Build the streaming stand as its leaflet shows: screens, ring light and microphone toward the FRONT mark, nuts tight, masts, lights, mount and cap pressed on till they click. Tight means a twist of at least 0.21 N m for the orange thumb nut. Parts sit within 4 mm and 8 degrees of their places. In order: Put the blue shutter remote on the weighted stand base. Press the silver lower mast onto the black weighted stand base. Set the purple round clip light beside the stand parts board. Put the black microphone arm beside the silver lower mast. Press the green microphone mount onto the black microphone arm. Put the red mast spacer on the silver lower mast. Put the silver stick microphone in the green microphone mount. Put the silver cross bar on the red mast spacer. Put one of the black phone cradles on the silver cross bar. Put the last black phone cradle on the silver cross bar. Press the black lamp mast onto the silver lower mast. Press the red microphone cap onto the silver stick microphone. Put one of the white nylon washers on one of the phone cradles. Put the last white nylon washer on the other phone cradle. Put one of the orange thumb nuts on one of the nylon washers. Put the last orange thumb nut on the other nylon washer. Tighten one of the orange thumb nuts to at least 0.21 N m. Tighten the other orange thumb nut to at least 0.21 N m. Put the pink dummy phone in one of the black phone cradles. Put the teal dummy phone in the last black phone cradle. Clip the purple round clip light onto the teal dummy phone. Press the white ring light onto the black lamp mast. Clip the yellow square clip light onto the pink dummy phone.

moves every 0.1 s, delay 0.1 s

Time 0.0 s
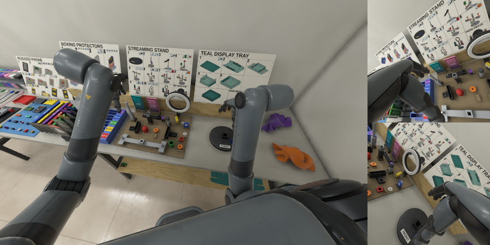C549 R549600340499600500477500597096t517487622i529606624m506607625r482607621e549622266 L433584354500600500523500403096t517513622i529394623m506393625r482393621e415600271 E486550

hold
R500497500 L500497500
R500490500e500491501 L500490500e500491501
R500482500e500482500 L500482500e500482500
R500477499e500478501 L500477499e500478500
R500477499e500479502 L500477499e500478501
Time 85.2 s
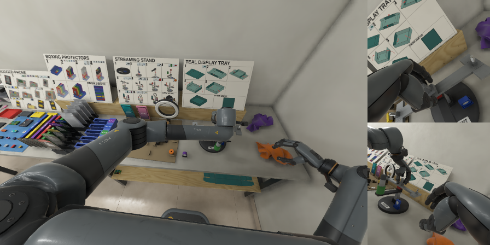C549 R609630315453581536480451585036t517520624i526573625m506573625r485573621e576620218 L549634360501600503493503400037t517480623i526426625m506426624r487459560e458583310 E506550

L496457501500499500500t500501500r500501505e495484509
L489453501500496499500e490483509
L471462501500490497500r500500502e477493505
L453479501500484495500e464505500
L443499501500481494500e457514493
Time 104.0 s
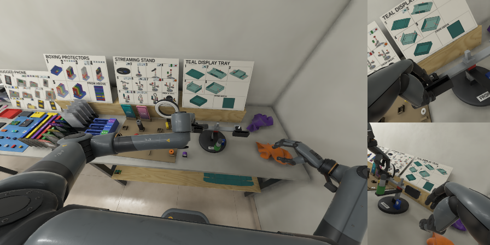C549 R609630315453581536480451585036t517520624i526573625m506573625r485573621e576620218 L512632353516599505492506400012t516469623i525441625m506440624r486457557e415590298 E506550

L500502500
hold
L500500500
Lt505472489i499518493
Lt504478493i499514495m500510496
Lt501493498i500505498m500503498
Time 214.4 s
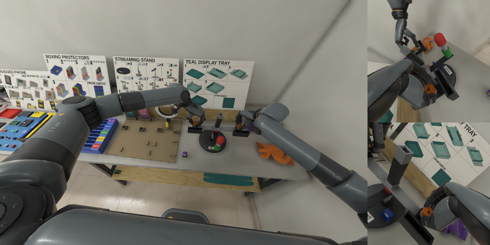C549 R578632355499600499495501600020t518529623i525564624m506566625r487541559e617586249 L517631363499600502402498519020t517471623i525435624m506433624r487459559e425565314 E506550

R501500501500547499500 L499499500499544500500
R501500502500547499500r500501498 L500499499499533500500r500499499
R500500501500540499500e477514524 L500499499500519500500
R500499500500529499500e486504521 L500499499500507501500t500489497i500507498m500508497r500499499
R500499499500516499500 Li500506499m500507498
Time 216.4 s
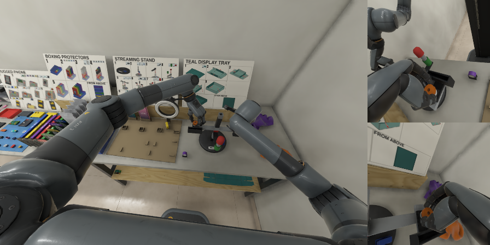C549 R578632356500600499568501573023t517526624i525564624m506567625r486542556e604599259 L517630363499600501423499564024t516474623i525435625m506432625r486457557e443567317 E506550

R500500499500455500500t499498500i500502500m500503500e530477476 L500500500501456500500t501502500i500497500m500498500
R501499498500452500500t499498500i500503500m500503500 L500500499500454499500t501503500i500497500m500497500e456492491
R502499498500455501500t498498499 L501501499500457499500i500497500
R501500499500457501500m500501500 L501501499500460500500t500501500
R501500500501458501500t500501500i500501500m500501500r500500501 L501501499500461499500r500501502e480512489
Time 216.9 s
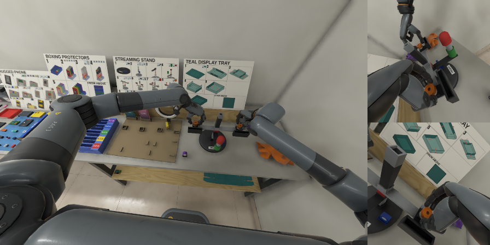C549 R578632355501600498495502600029t517523623i525567624m506570625r486542556e617587250 L517630363498600501400498491030t517476623i526430625m506429625r486457557e423563314 E506550

R501500500500458501500t500501500i500501500 L501500499501461499500m500501499r500501505e486529486
R501500500499457501500t500501500i500502500r500499503 L500500499501458500500r500501505
R501500500500455501500r500499504e497491521 L501500500501456500500r500501506
R501500500500452501500r500499503 L502501501501454500500t500501500r500501505
R500500500499448501500 L502501501501451500500r500501504
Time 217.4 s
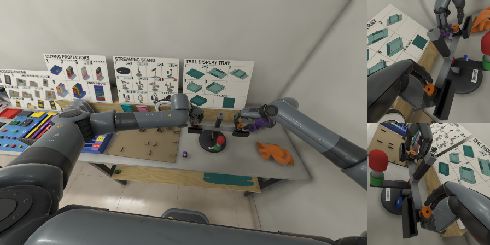C549 R579632355501600499422501563030t517524623i526569624m506570625r487541560e621575255 L518630362499600500436500423030t517476623i526430625m506430624r487459563e418574309 E506550

R499500500499446501500 L501501501501449500500
R498500500499446501500 L500501501501449501500e539519502
R499500500499453500500 L500500500501455501500
R499499500499464500500t500499500r500500502 L500500500501466501500
R499499499499478500500r500499503 L500500499500479502500
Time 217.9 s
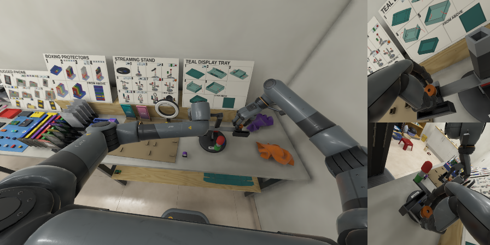C549 R580632355500600500403500475030t517524623i526570624m506571625r487541560e608576276 L518631363501600501520501402031t517477623i526430625m506430624r487460566e434586308 E506550

R499499498499491500500i500501501r500499504
R499500499r500499504 L499500500500498501500
Ri500501500r500500503
L500500500
Rt500500501
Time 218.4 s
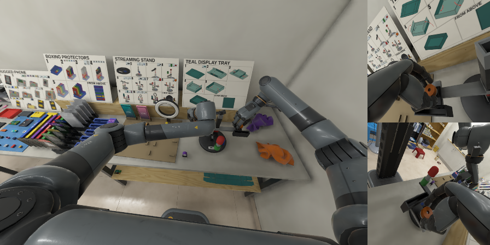C549 R579632355500600499407499462031t517523623i526570625m506571625r487540566e604575282 L518631363500600501533501406031t517477623i526430625m506430624r487460566e439588308 E506550

Rr500500501 Lr500500501
R500501500 L500500499
hold
hold
Rt500502500m500499500 L500500500500501500500i500501500
R499500499500503500500t500506500i499494500m500494500 L500500500500504500500t500495500i500505500m500506500e495496502
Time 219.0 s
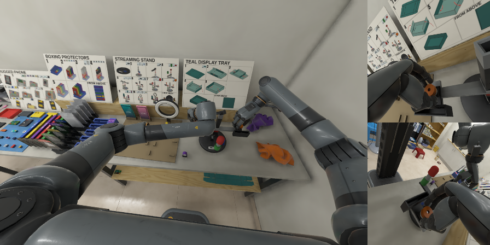C549 R579632355500600499407499462031t516523624i526571625m506571625r487540567e604575282 L518631363499600501533501406031t517477623i526430625m506430624r487460567e439588308 E506550

R499500499500510500500t500506500i499490500 L500500500500510500500t500490500m500510500
R500499499500526499500t500501500i500495500m500494500 L499500500500528500500i499505500m500505500
R500499499500540499500t501503500i500499500 L499500498499545500500t500502500i499506500m500498500
R500500499501547500500t502510498i500497499m500496499r500500499 L499500498499551500500t500497499i500502500m500503499e459481498
R500500500501548500500t502517495i499494498m500494497r500500497 L499500499500553499500t500490497i500505498m500508497r500500498
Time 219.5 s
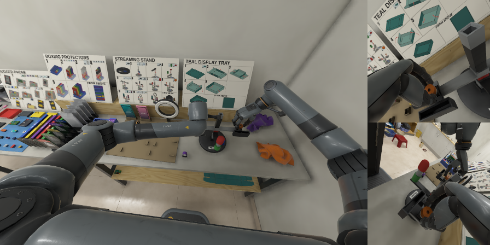C549 R579632355501600498400501498024t516525624i525566625m506565625r487540567e611577273 L518631363499600501492501400023t517473624i525434625m506433625r487460567e429584308 E506550

R501500500501548501500t502521493i499491497m500490495 L499500500500553499500t501482495i499508497m500511497r500500497
R500500500501547501500t502519494r500500497e518493466 L499499500500552499500t501481495i499509497
R499500500501543500500i499491498m500488496r500500497 L499499501500547499500m500509497r500500497
R499500500501538500500r500500497e502512479 L498499501499542500500r500500497
R500499500501536500500r500500497 L498499501499540500500m500510496r500500497
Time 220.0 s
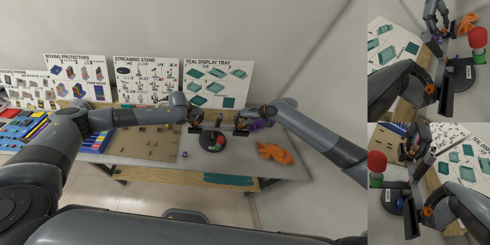C549 R578632355500600498435502576020t516529623i525565624m506566625r487540563e621575254 L518631363499600502413500451020t517472623i525436625m506435625r487460564e417570310 E506550

R500500500501536500500 L499498502500540500500r500500497
R500500501501537500500i499491497r500500497 L499498501500540500500
R499500501500540500500 L499499500499544500500t500483495r500499497
R499500501500544500500 L499499500499550500500
R500501501500547499500t502519494m500489495r500501499 L500499500499545500500
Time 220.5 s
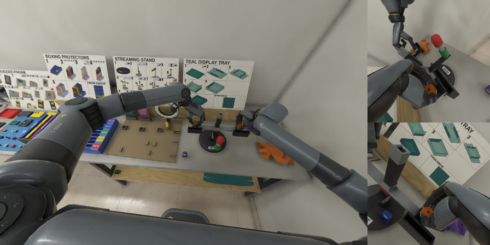C549 R578632355499600499502501600020t517528624i525564625m506565625r487540559e617587249 L517631363499600503404498527020t517471623i525435625m506434625r487459559e428567315 E506550

R500500501500548499500 L500499500499534500500r500499498
R499500501500541499500 L500499499499520500500
R499500500500531499500r500501499e483507521 L500499499499508501500
R499499500500518500500 L500499499t500484495r500499499
Lt500489497i500506498m500508497
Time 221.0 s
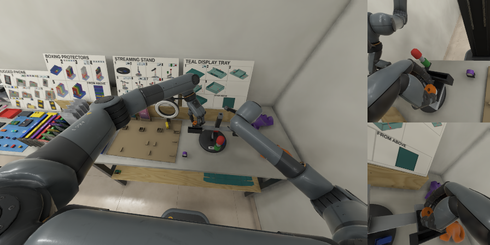C549 R578632356500600500572500569020t516528623i525564624m506565625r487541557e604598259 L517631363500600502431499572020t517471623i525435625m506434625r487458557e445567317 E506550

R499499500499501500500
Lt500488497
Li500505499
R499500499500499500500t502514497i500495499m500492497r500501500 Lt500491498i500503499m500505498
R500500499500498500500t500504499i500498499m500498499r500501500 L500499499500498500500t500497500i500501500m500502500
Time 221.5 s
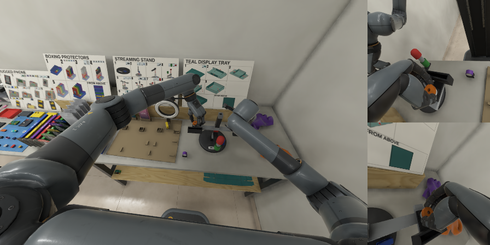C549 R578632356500600499576500565020t516528623i525564624m506565625r487542557e603598261 L517631363499600502431498572021t517472623i525436624m506435625r486457556e445567317 E506550

R500499499500495500500t500499500i500501500m500501500r500499500 L500499499500495500500t500501500i500499500m500499500
R500499500500490500500t500499500i500501500m500501500r500499500 L500500500500490500500t500501500i500499500m500499500e487498499
R500499500500483500500t500498500i500502500m500502500 L500500500500483499500t500502500i500498500m500498500
R500499499500469500500t500498500i500502500m500502500 L500500500500468500500t500502500i500497500m500498500
R500500499500458500500t500497500i500504500m500504500e528478477 L500500500500456500500t500503500i500496500m500497500
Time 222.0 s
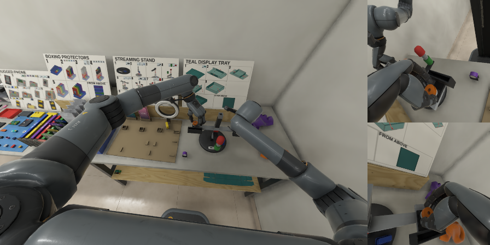C549 R578632356500600499565501576025t516525624i525566624m506567625r487542557e606597258 L517631363499600502420499560025t516475624i525434625m506432625r486457556e439567317 E506550

R501499498500456500500t499497499 L500500499501454500500
R502499498500458500500 L500500498501456499500r500500501e465489492
R501499499501460501500t500499500r500500502 L501500498500459499500r500501503e475496492
R502500500500462501500 L501500499500461499500m500499499r500501505e482517488
R502500500500462501500r500500501 L502501499501461499500m500500499r500501505e489540482
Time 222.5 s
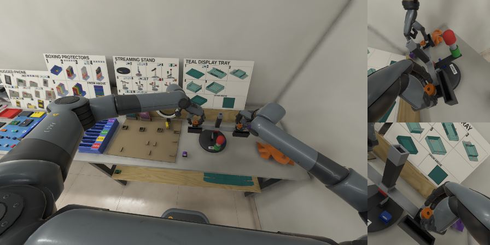C549 R578632355500600499491501600032t516522623i526569624m506571625r487542557e618584250 L517630363498600501402498482031t516477624i526430625m506429625r486457557e420565313 E506550

R502500500500460501500 L501500500501458499500r500501505e498544482
R502500500500457500500t500501500r500499502e500487516 L500500501501454500500r500501505
R502500500500455500500i500501500r500499505 L501500501501452500500t500499500r500501504
R501500500499452501500r500499506 L502501501501450500500r500501503
R500499501499451501500r500499505 L501501501501449501500
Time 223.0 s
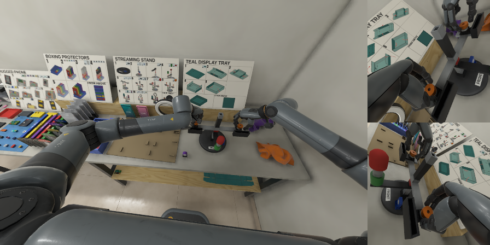C549 R579633355501600499423501564032t516522624i526570624m506571625r487541560e620575257 L518631363500600500447500415031t516477624i526430625m506429624r487459565e420583306 E506550

R499499501499451501500r500500504 L500501501500450501500
R499499500499451500500m500499499 L500500500500459501500e537508503
R499499500499452500500 L500500500501470501500t501501500e528500505
R499499500499460500500 L499499500501483501500
R499499499499471500500 L499500499500494501500
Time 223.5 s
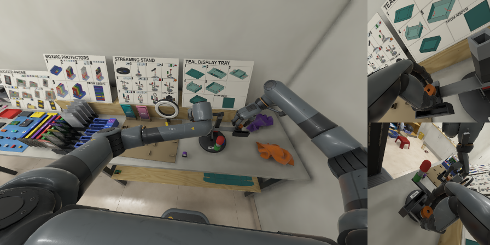C549 R579632355500600499403500477031t516523624i526570625m506570624r487540566e607575278 L518631363501600501525501403030t517477624i526430625m506429624r487460566e438591306 E506550

R500499499499484499500
hold
hold
R500501499500500500500
hold
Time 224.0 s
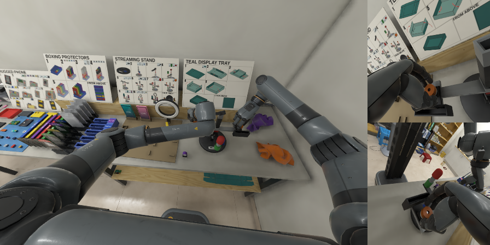C549 R580632355500600499413499451031t516523624i526570625m506570624r487541567e602574285 L518631363500600501530501405031t517477624i526430625m506429624r487460566e440591306 E506550

hold
hold
L499500501
hold
L500500500
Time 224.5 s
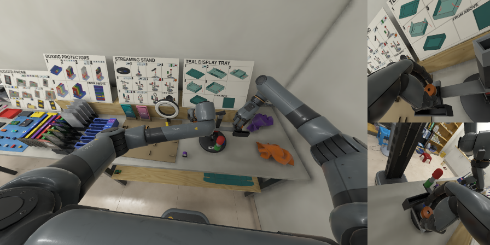C549 R579632355500600499413499451031t516523624i526570625m506570624r487541567e602574285 L518631363500600501530501405031t517477624i526430625m506429624r487460566e440591306 E506550

hold
hold
R500499500500504500500t500505500i500496500m500496500 L500500499500504500500t500494500i500505500m500505500
R500499500500511500500i499490500m500490500 L500500499500511500500m500510500
R500500500500526500500t500505500i500496500m500496500 L499500499500527500500i500505500m500505500
R500499500500542500500t501500500m500501500 L499500499500544500500t499500500i499505500m500499500e461486501
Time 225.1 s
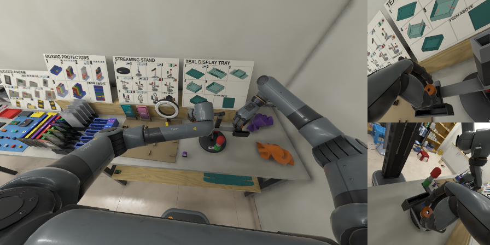C549 R579632355500600499409499458025t516526624i525567625m506567624r487541567e603574283 L518631363500600501523501403024t517474624i525433625m506433625r487460566e437591306 E506550

R500499499501549500500t502508498i500498499m500499499r500500499 L499500498500551500500t499495499i500501500m500502499
R500500499501550500500t502514496i500494498m500494498r500500497 L499500499500553500500t500488497i500504499m500506498r500500498
R500500500501550500500t502519495i499492498m500491497e525494458 L499499500499553500500t501482495i499508497m500510497r500500497
R500500501501550500500t502516496r500500497 L499499500499552499500t501481495i499509497m500510497
R499500500501546501500i499492498m500489496r500500497e513497469 L498499501500548499500t501481494i499510497m500510496r500500497
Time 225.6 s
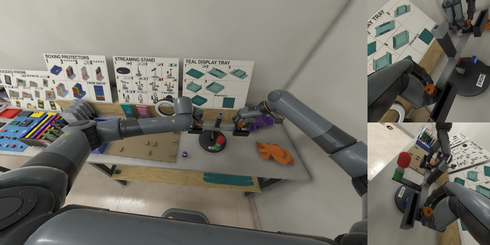C549 R579632355501600498410502543021t517529623i525565624m506567625r487541564e618575262 L518631362498600501435499424021t518472624i525435625m506435625r487460565e419580307 E506550

R499500499501541501500e502517474 L498499502500543500500i499509497r500500497
R500500500501540500500r500500497e494529479 L498499502500542500500
R500500501501540500500t501516495r500500497 L499499502499542500500t500483495m500511496r500500497
R500500501501541500500 L499499502499543500500
R500500501500544499500r500501497 L499498501499547500500
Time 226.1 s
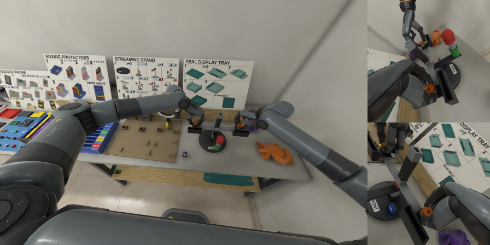C549 R578632355500600498470501595020t517529623i525565624m506566624r487541560e618583249 L517631363498600502400498498020t518471623i525435625m506434625r487460561e422569313 E506550

R500500501500548499500 L499498500499549500500i499510497r500499498
R500500502501550500500 L499499500499541500500
R500500501501548500500r500501499 L500499500499530500500
R500499500500539499500 L499499499500516500500r500499499
R500499500500528499500 L499499499500505500500t501489497i499507498m500509497
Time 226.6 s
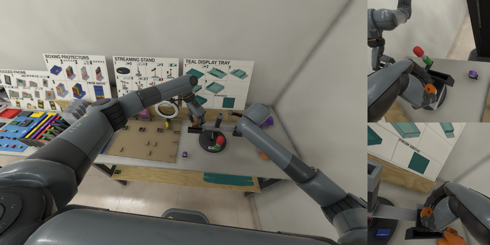C549 R578633356499600499556501583020t516528623i525564624m506566624r487542557e606599255 L517631363500600502428499569020t517471623i525435625m506434625r487459558e443569317 E506550

R499499500500515499500t501514496i500495498m500492497r500501500 Lr500499499
Rt501512497i500496499m500493497 Lt501487497i499508498m500510497r500499499
Rt501511497 Lt501484496i499509498m500511496
Lt501486496i499508498m500510496
Lt501487497i500506498m500508497
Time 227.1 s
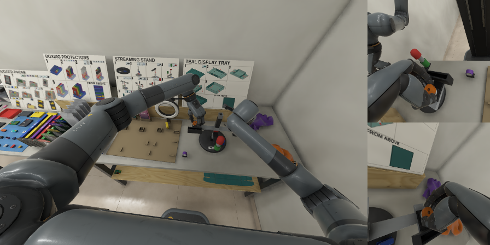C549 R578632356500600500576500565021t516528623i525565624m506566624r486543556e600602260 L517631363500600502431499572020t517472624i525436625m506435625r486457556e445569317 E506550

hold
R501499500 Lm500509497
Lt501485496i499508498m500510496
Lt501487496i499507498m500509496
Rt502514496m500492497 Lt501485496i499508498m500510496
Rt502516496i500494499m500491497 Lt502483495i499509497m500511496
Rt502517495i500494498m500490496 Lt502482495
R500499499t501509498i500497499m500495498 L500499500500499500500t501491498i500505499m500506498
R500499499500498500500t500499500i500501500m500501500 L500499500500497501500t500501500i500499500m500501500
